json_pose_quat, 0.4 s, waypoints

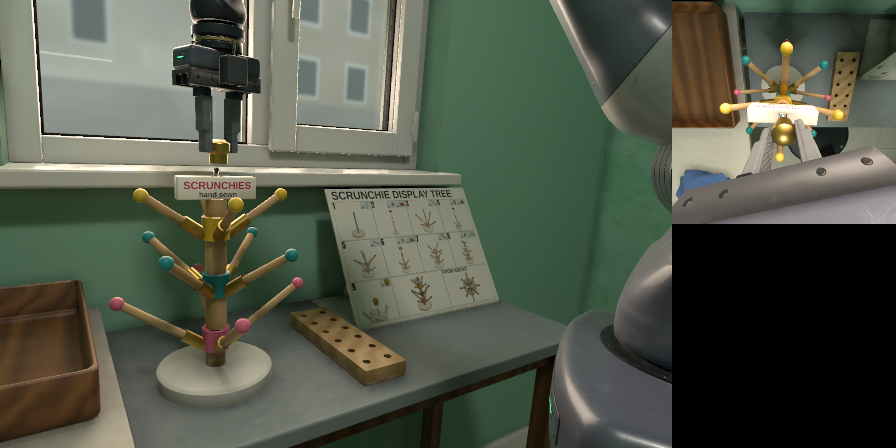R 628 25 351, -1 0 -100, -20 -98 0, 31. Camera 178 498 357, 47 -87 -17, -87 -48 5
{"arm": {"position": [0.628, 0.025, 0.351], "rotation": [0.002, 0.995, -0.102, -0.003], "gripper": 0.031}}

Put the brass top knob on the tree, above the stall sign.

{"arm": {"position": [0.632, 0.024, 0.337], "rotation": [0.002, 0.995, -0.103, -0.002], "gripper": 0.000}}
